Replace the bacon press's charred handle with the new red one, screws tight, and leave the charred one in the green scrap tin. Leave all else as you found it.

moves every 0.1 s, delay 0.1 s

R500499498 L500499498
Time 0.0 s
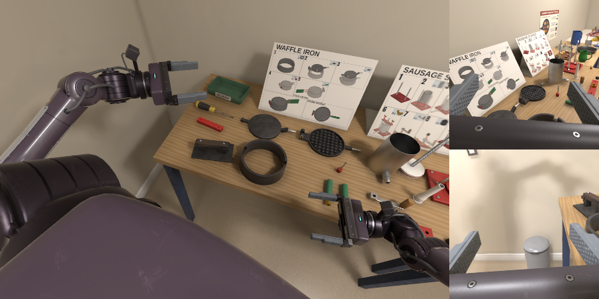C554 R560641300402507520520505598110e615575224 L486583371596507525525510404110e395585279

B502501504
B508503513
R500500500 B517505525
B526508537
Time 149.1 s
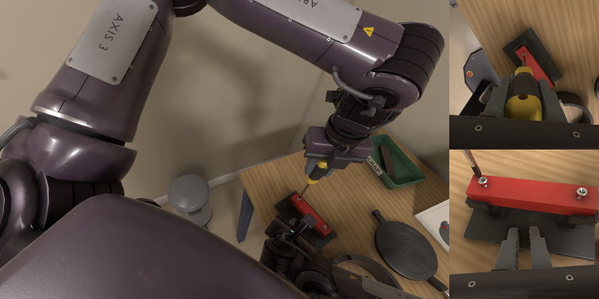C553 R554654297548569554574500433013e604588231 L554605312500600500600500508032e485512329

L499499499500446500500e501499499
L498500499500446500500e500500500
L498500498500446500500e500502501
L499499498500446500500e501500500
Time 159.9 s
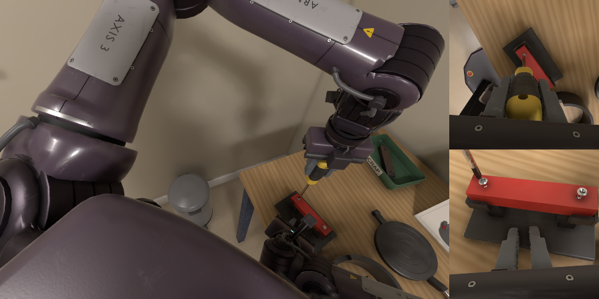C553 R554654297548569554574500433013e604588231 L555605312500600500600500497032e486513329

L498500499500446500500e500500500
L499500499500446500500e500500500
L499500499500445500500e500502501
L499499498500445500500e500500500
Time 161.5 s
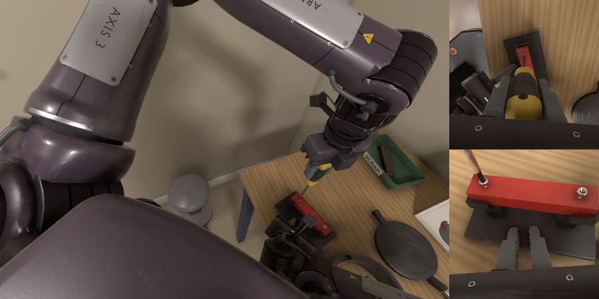C553 R554654298548569554574500433013e605588231 L555606312500600500600500504032e487507325

L500502499500554500500
L500502499500554500500e504487488
L500502499500554500500
L500502498500553500500
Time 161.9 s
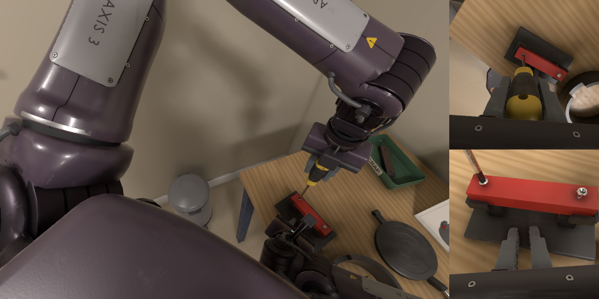C553 R554654298548569554574500433013e605588231 L555606312500600500579500438032e487503322

L500502498500553500500
L500502498500554500500e505488485
L499502498500554500500
L499502498500554500500e503495492
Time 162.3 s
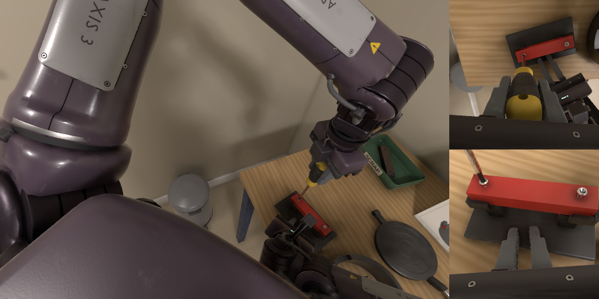C553 R554654298548569554574500433013e605588231 L555606311500600500511500401032e489498316

L499502498500554500500e503498496
L499502499500553500500e502500499
L498502499500554500500e501502501
L498502499500554500500e501501500
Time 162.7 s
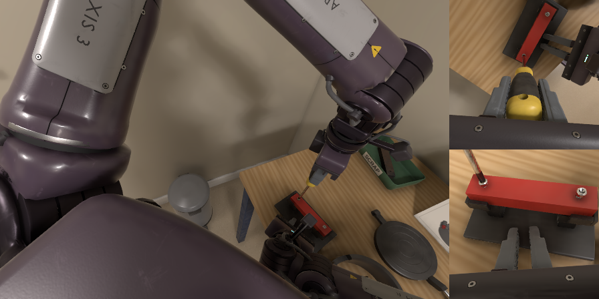C553 R554654298548569554574500433013e604588231 L555607311500600500437500422032e489496313

L498502500500553500500e501500500
L498502500500553500500e501501501
L498502500500550500500
L499502500500532500500
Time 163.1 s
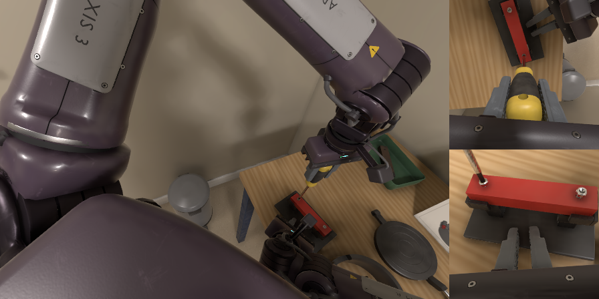C553 R554654298548569554574500433013e605588231 L555607310500600500400500499032e489495313

hold
hold
L499502500500501500500
L499501500
L499498500500497500500
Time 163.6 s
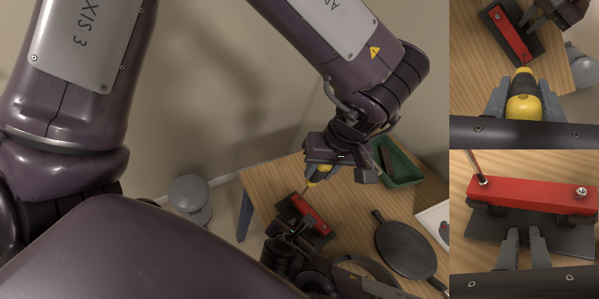C553 R554654298548569554574500433013e604588231 L555607310500600500400500509032e489494312

L499495499500490500500
L500495499500472500500
L501498499500455500500
L501499500500448500500
